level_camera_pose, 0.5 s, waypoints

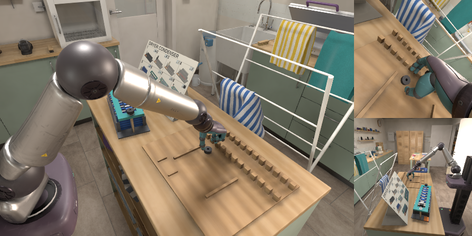R 124 579 625, 0 100 0, 74 0 68, 48, tips 15 15 124, 23 79 126, 6 79 125, -10 40 66, -21 39 60. Base. Camera 639, 0 59 81, 100 0 0
R531645406500600500574500568048t500500500i500500500m500500500r500500500l500500500 B500500500

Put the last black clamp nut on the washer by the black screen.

R531646407500600500574500568049t499500500i501500500r500500499l500500499 B499501500
